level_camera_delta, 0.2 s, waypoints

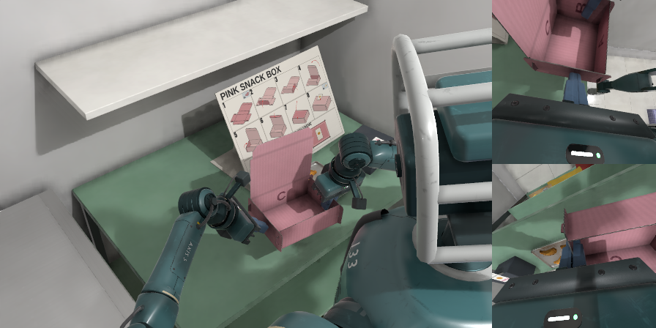R 196 808 812, -14 96 23, -86 0 -51, 1. L 33 793 722, 61 70 36, 51 0 -86, 0. Base. Camera 1727, 0 64 77, 100 0 0

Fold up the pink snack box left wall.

R500499500500500501499 L500500500 B497446509
